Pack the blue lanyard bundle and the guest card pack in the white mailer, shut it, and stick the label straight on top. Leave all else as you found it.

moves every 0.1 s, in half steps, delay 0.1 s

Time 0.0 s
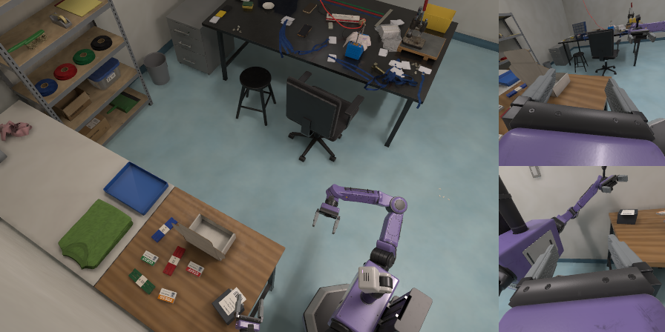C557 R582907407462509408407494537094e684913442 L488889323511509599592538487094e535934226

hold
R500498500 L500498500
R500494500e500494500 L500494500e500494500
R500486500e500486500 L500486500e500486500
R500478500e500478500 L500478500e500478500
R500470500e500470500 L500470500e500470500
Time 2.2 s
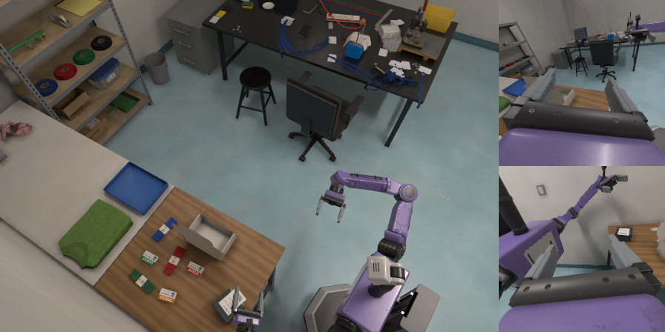C557 R582870407462509408407494537094e684878442 L488852323511509599591538487094e535899227

R500452500e500452500 L500452500e500452500
R500454500e500452500 L500454500e500452500
R500454500e500452500 L500454500e500454500
R500454500e500454500 L500454500e500454500
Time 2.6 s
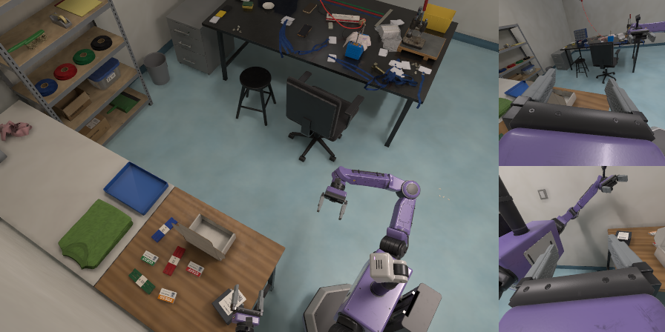C557 R582861407462509408407494537094e684869442 L488843323511509599591538487094e535890227

R500454500e500454500 L500452500e500454500
R500454500e500454500 L500452500e500454500
R500454500e500454500 L500454500e500454500
R501454498e500454500 L500454500e500454500
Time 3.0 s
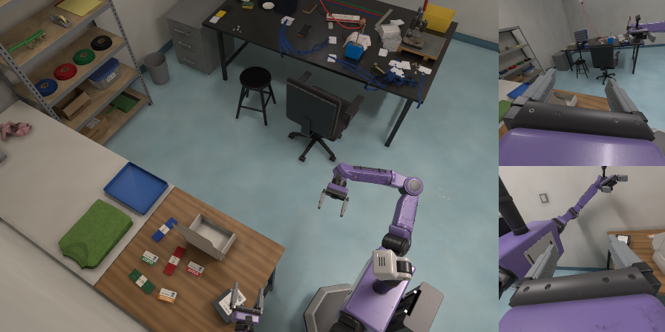C557 R582852407462509408407494537094e684860442 L488835323511509599591538487094e535882227

R501454498e500454500 L500454500e500454500
R500454500e500454500 L500454500e500454500
R500454500e500454500 L500456500e501456498
R500456500e500454500 L502456501e501456498
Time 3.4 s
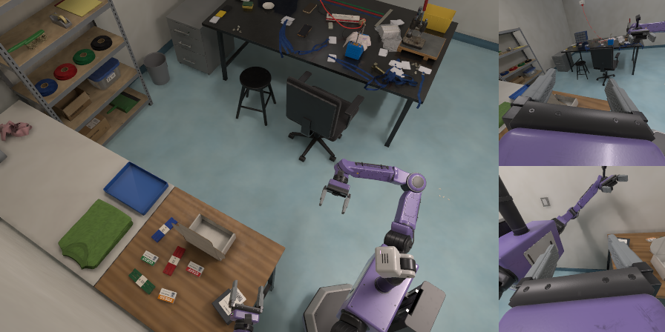C557 R582844407462509408407494537094e684852442 L488826323511509599591538487094e535873227

R500454500e500454500 L500454500e500454500
R502454501e500454500 L500454500e500454500
R502452501e500454500 L500452500e500454500
R500454500e500454500 L500454500e500456500
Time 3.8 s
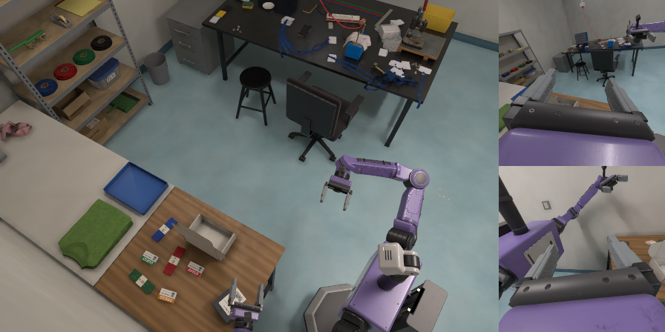C557 R582835407462509408407494537094e684843442 L488818323511509599591538487094e535864227

R500454500e500456500 L501454498e500456500
R500454500e500456500 L501454498e500456500
R500456500e500456500 L500456500e500456500
R500458500e500456500 L500456500e500456500
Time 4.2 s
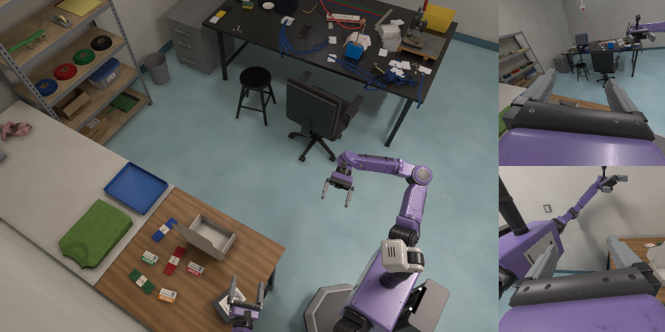C557 R582827407462509408407494537094e684835442 L488809323511509599591538487094e535856227

R500456500e500456500 L500456500e500456500
R500456500e500456500 L500456500e500456500
R500456500e500456500 L500458500e501456498
R500454500e500454500 L500454500e500454500
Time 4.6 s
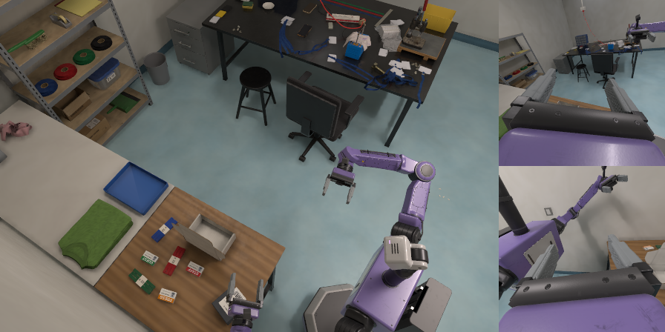C557 R582819407462509408407494537094e684827442 L488801323511509599591538487094e535848227

R500456500e500454500 L502456501e501454498
R500458500e502456501 L502458501e501456498
R501464498e502458501 L500464500e502458497
R501470498e502464501 L500468500e502466497
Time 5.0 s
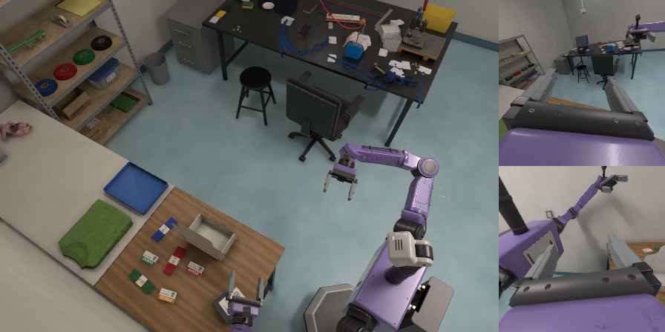C557 R582811407462509408407494537094e684818442 L488793323511509599592538487094e535840227

R500478500e502474501 L500478500e501474498
R500486500e500484500 L500486500
hold
hold
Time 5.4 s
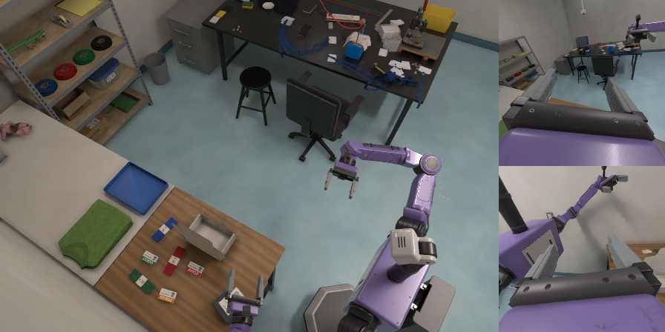C557 R582807407462509408407494537094e684813442 L488789323511509599591538487094e535834226

hold
hold
B502500496
B506500488
B510500479
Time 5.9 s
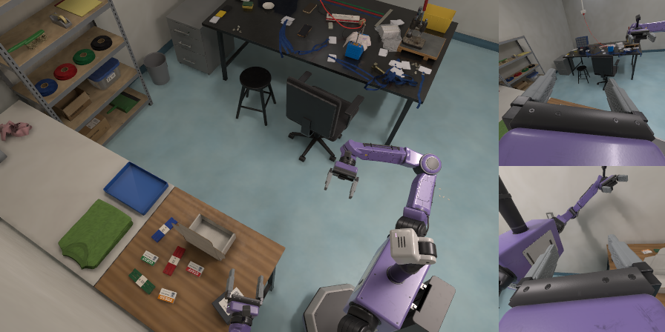C557 R582807407462509408408494538094e684813442 L488789323511509599591538486094e535834227

R499500506 B514500471
L498500508 B518499464
B523499456
R501500503 B526499450
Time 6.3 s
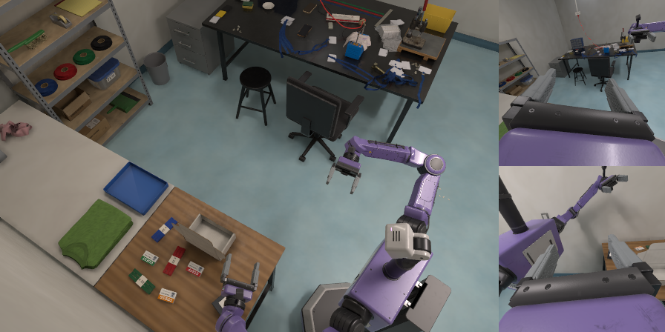C557 R585807414455509411411494545094e690813441 L484789338519509598590538479094e524834239

L500500504 B529499444
B531498437
B534498431
R502500504 B537497427
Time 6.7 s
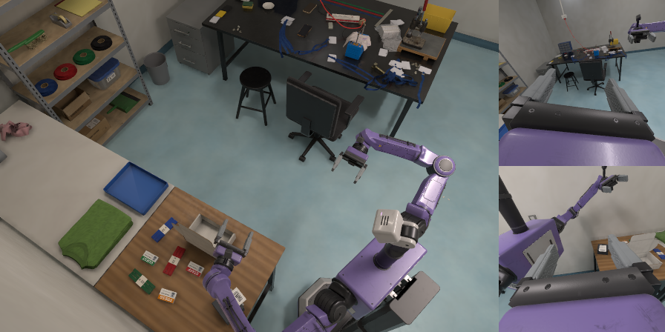C557 R592807429441509420419494559094e700813439 L481789371534509594586538465094e503834266

B539497424
L502500504 B540497421
B542497419
R503500499 B543496416
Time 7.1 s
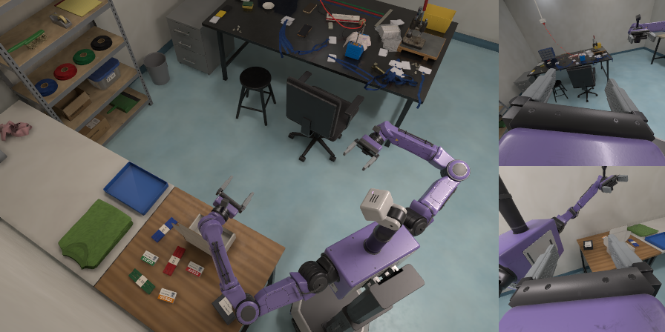C557 R606807448425509435434494575094e714813432 L485789415554509583576538447094e483834308

B543496414
B543496415
B543496417
B543496418
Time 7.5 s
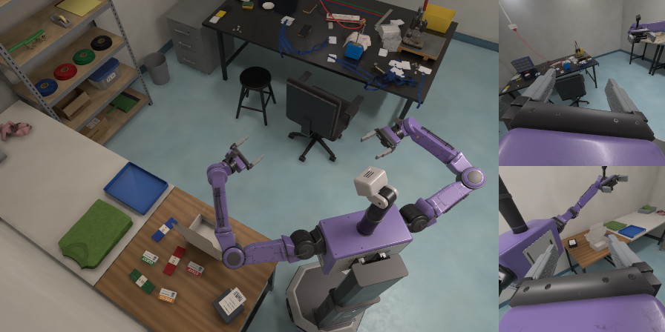C557 R627807464411509456455494589094e727813422 L501789463574509567560538429094e472834359

B542497420
B540497423
B538497424
B536497428
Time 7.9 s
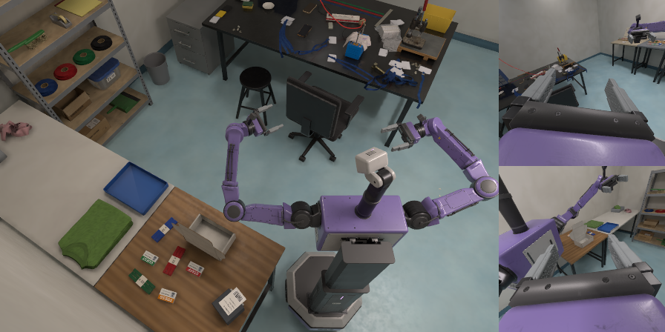C557 R649807474403509478478494597094e736813410 L526789503587509548541538417094e474834409

B533497434
B530497441
L498498496 B528498447
R498498496 B525498455
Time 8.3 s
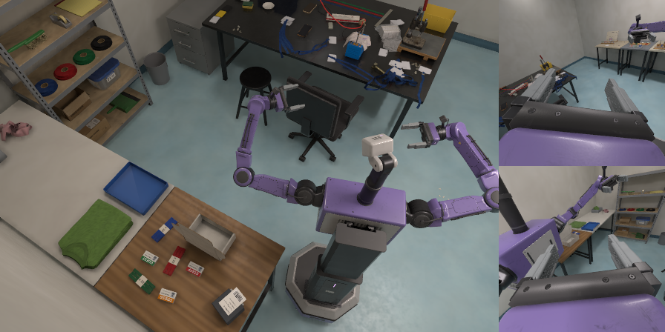C557 R670807478400508499498494600094e742813397 L556789532595509529523538411094e485834450

B521498460
B517499466
L498498496 B513499475
B509499482
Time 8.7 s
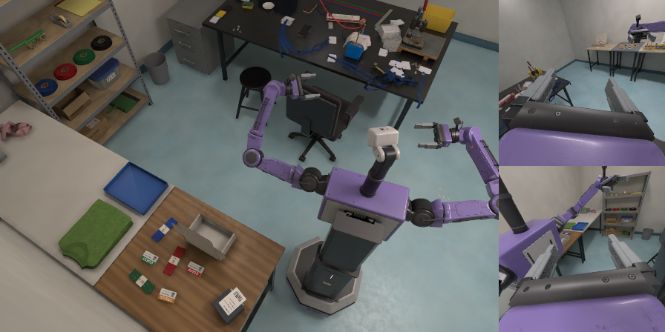C557 R682807479401508511510494599094e744813390 L576789546598509517512538408094e496834474

R497498498 B505499488
R496498500 L495500497 B502499495
B501499501
B503499505
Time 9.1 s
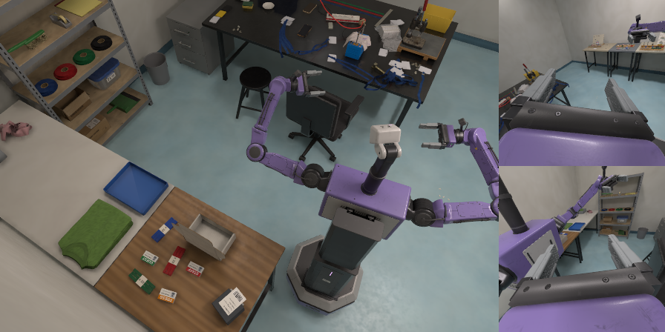C557 R686807479401508514514494599094e745813388 L581789549599509514509538408094e499834480

B505499510
B508499516
B510499521
L499500502 B512499526
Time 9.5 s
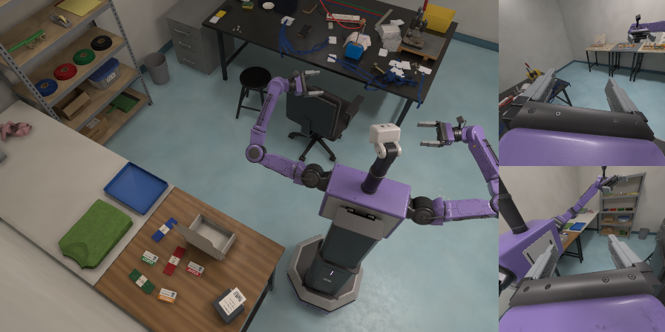C557 R685807481401509512512494599094e746813393 L579789549598509516511538408094e498834479

L497500501 B514499530
R497500501 B516500535
B518500540
L499500502 B519500545
